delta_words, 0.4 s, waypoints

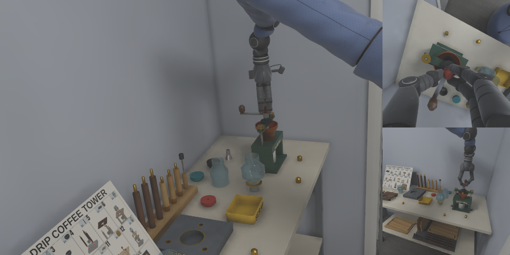R 212 594 1589, 1 100 0, -9 0 -100, 6, tips 0 -15 176, 15 15 178, -15 12 177. Base. Camera 1620, -5 37 93, 99 13 0

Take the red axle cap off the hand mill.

R up 21 near 1 tipaway 0 close 6t500525488i500480492m500482492 B500500500
